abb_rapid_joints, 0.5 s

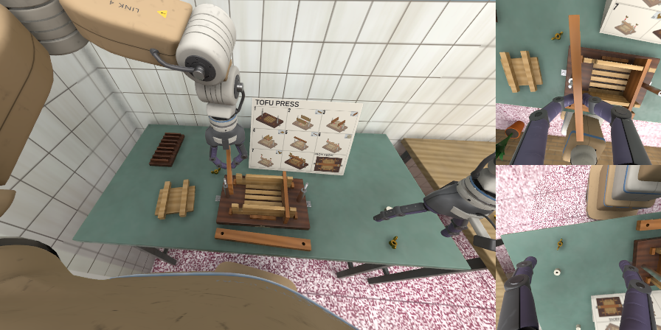R joints 126 48 -130 123 -67 12 70, 330 -332 179, 0 0 -100, 0 100 0, 126, tips 0 -74 146, 0 74 147. L joints 118 14 -113 103 -69 21 -72, 378 146 206, 0 1 -100, 35 -94 -1, 5, tips 0 11 145, 0 -11 146. Torso joints 533. Base. Head 14 52. Camera 93 17 596, 60 15 -79, 25 -97 0
T_ROB_R: MoveAbsJ [126.0,47.7,-129.9,123.2,-67.4,12.3,69.8], vmax, fine, tool0;
T_ROB_R: g_MoveTo 126.1;
T_ROB_R: Set_thumb [0.0,-74.4,146.1];
T_ROB_R: Set_index [0.0,73.7,146.7];
T_ROB_L: MoveAbsJ [117.5,13.7,-113.3,102.7,-68.9,21.3,-71.9], vmax, fine, tool0;
T_ROB_L: g_MoveTo 5.2;
T_ROB_L: Set_thumb [0.0,11.2,144.9];
T_ROB_L: Set_index [0.0,-10.5,145.7];
Set_torso [532.8];
Set_base [0.0,0.0,0.0];
Set_head [14.2,51.6];

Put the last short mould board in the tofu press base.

T_ROB_R: MoveAbsJ [126.0,47.7,-129.9,123.3,-67.4,12.3,69.9], vmax, fine, tool0;
T_ROB_L: MoveAbsJ [111.2,5.7,-114.8,100.0,-65.4,16.0,-76.2], vmax, fine, tool0;
T_ROB_L: g_MoveTo 0.0;
T_ROB_L: Set_thumb [0.0,-9.0,133.1];
T_ROB_L: Set_index [0.0,21.0,126.6];
